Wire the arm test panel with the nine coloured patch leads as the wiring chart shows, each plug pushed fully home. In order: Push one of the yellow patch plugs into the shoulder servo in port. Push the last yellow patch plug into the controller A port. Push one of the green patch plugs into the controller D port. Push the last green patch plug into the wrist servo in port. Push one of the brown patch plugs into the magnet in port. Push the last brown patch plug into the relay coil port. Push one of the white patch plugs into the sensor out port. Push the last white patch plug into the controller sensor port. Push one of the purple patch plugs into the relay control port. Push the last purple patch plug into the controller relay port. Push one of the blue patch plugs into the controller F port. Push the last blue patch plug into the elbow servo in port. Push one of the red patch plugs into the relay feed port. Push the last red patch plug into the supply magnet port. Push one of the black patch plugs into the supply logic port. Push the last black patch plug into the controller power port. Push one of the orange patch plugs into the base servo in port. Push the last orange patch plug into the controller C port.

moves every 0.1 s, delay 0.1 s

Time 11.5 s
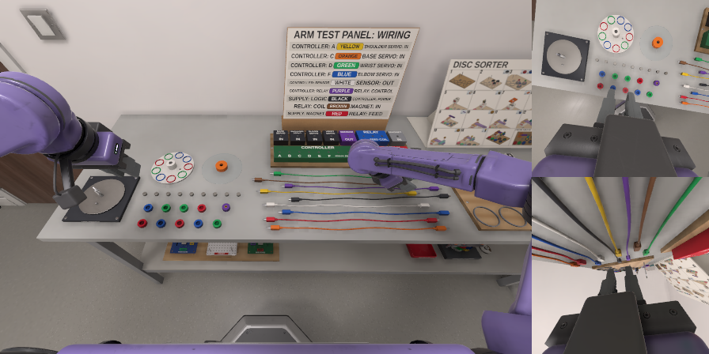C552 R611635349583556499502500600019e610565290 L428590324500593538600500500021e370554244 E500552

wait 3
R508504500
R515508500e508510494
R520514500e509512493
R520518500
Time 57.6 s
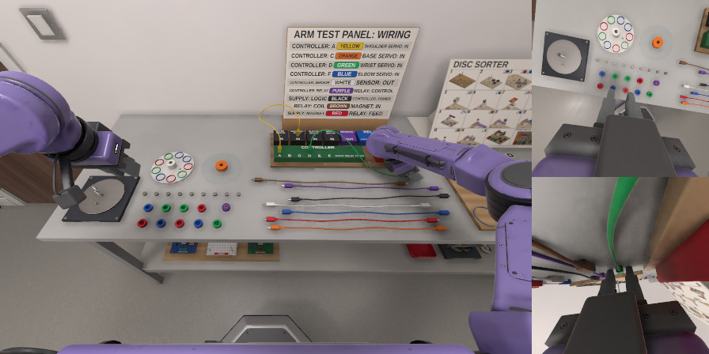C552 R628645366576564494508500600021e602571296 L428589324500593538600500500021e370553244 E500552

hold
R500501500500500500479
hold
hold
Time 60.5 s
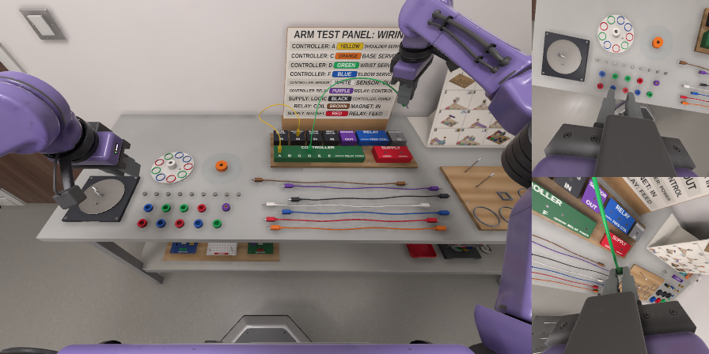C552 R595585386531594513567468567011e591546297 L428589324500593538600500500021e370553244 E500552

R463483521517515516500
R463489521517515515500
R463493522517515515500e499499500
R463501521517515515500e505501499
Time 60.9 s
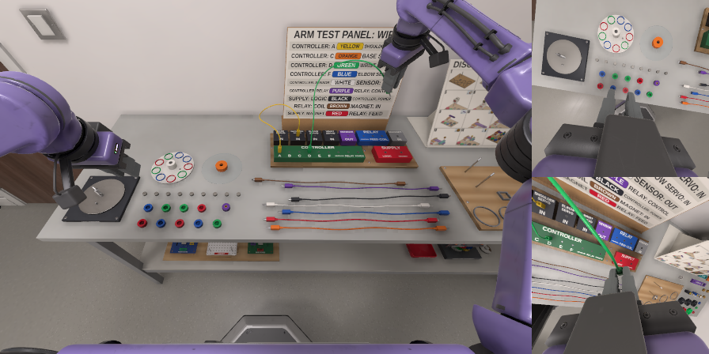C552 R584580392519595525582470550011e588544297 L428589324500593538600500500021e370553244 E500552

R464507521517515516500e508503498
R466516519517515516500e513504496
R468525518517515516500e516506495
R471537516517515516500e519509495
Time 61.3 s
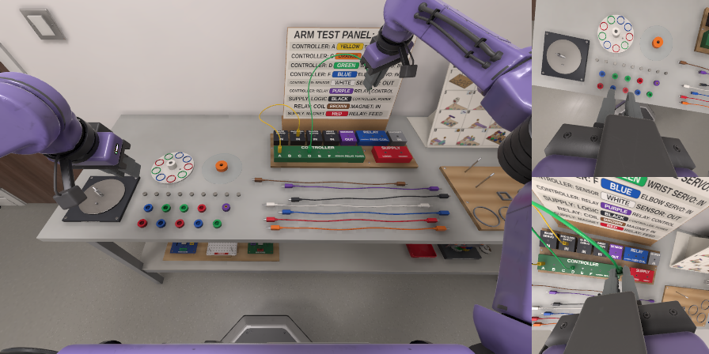C552 R573582398510592539592477531011e589544297 L428590324500593537600500500021e370553244 E500552

R474548514517515516500e521513495
R478560512516514515500e521518496
R483568510515513514500
R488573509513511512500
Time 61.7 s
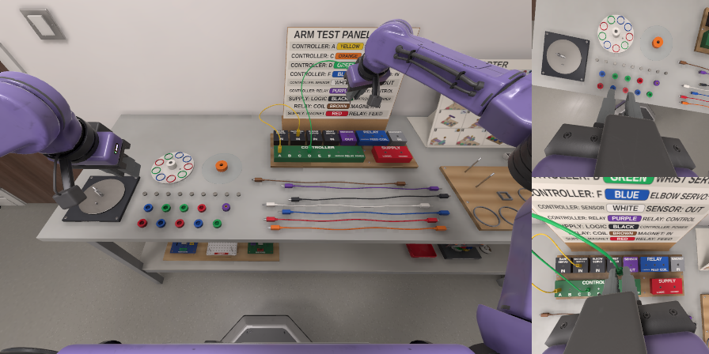C552 R565595403503585553599488513011e594548296 L428590324500593538600500500021e370553244 E500552

R492574508511509510500
R495570508508507507500e501525507
R497563508506505505500e498526508
R498553508
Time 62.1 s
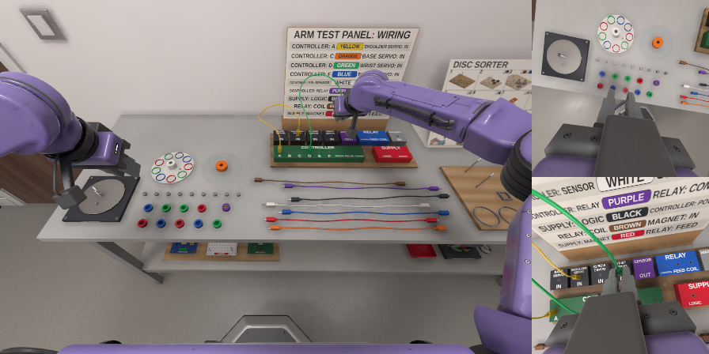C552 R562617406501578562600498502011e597554297 L428590324500593538600500500021e370553244 E500552

R500542507503501502500
R501528505
hold
R501505501500500500500
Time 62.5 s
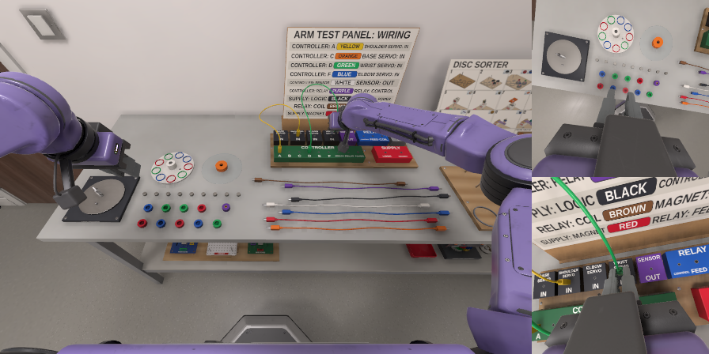C552 R562629408500577564600500500011e595561299 L428590324500593538600500500021e370553244 E500552

R500502500
hold
hold
hold
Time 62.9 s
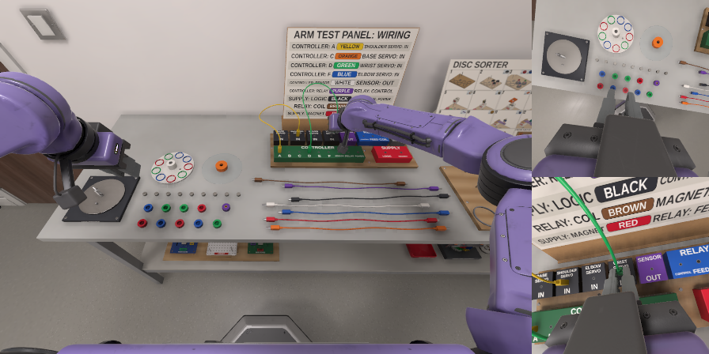C552 R562630408500577564600500500011e595561300 L428590324500593538600500500021e370553244 E500552

hold
hold
hold
R500501500
R500504500
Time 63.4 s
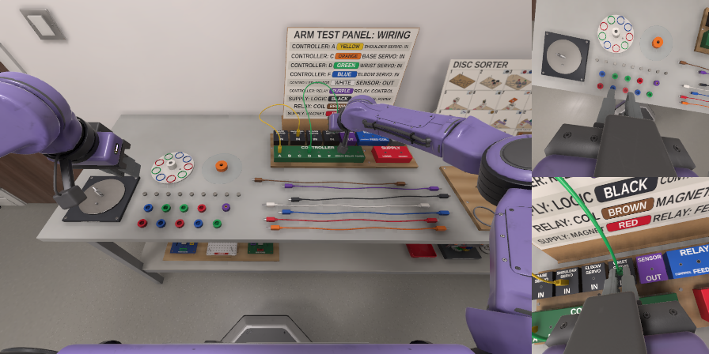C552 R562630408500577564600500500011e594561300 L428590324500593538600500500021e370553244 E500552

R500506500
R500507500
R500507500
R500507500
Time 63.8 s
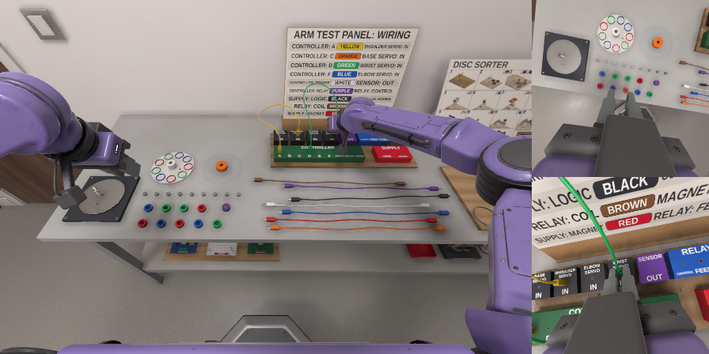C552 R562632408500577564600500500011e594562300 L428590324500593538600500500021e370553244 E500552

R500507500
R500509500
R500510500
R500511500
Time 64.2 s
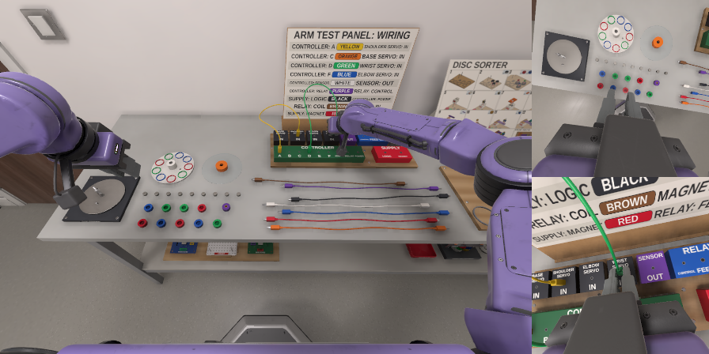C551 R562633408500576565600500500011e594563301 L428590324500593538600500500021e370553245 E500552

R500511501
R500511501
R500513501
R500515501
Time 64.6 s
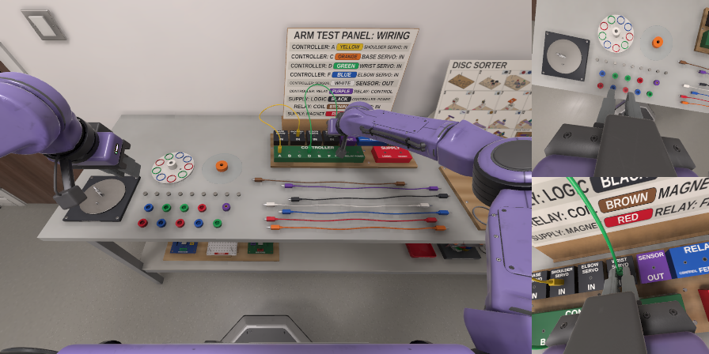C551 R562634409500576565600500500011e594563301 L428590324500593538600500500021e370554245 E500552

R501517501
R500517501
R501517500
R501519501
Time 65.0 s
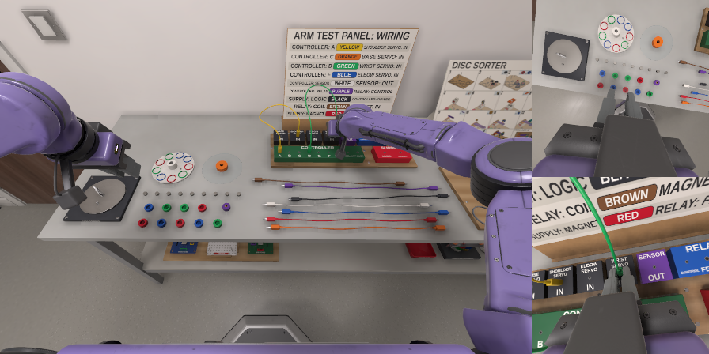C551 R562635409500575566600500500011e594564302 L428589324500593538600500500021e370554245 E500552

R501521501
R501503502499500500500
R501503502498500500500
hold
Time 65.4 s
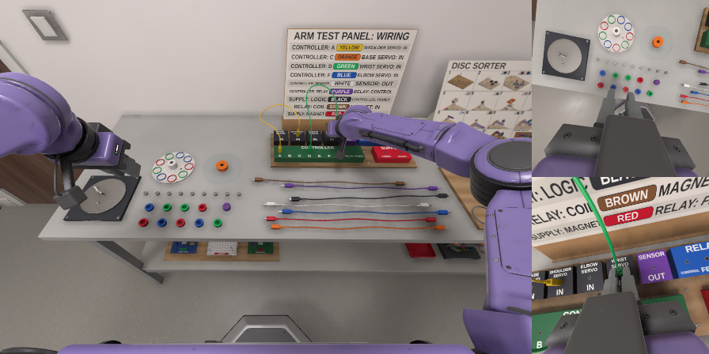C551 R563635409500575566600500500011e594564302 L428590324500593538600500500021e370554246 E500552

hold
hold
hold
hold
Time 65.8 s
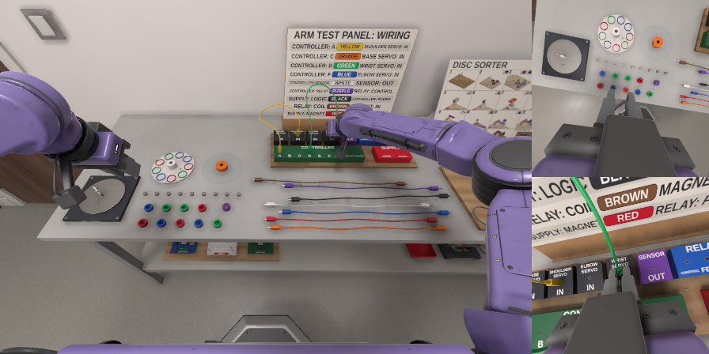C551 R562635409500576565600500500011e593563301 L428589324500593538600500500021e370553245 E500552

hold
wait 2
R500503500499500500510
R500502500
hold
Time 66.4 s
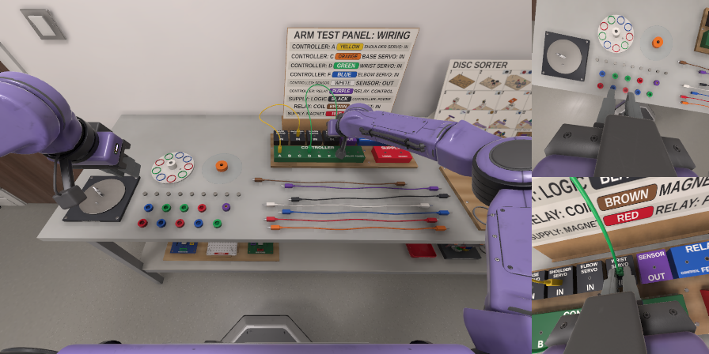C551 R562635408500576565600500500021e593563301 L428590324500593538600500500021e370553244 E500552

hold
R500498499
R500498498
R501490491
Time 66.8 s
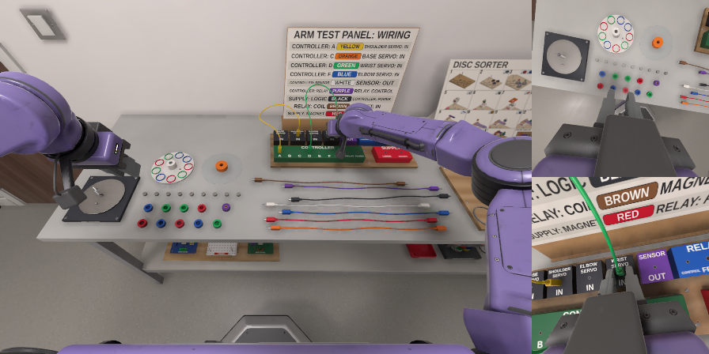C552 R562635408500576564600500500021e593563301 L428590324500593538600500500021e370553244 E500552

R501480482
R502467469498499499500e526475480
R503459457497497497500
R507460445493494494500
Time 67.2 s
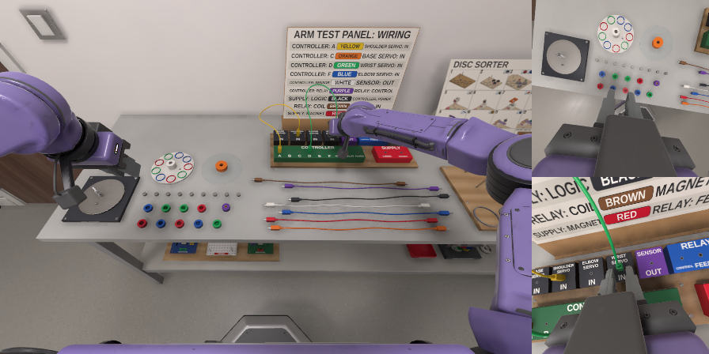C552 R562631404500577564600500500021e597559298 L428590324500593537600500500021e370553244 E500552

R511466436490490490500
R515477431487488488500e535479462
R517486430485486486500e532485463
R518493432483485485500e528491466
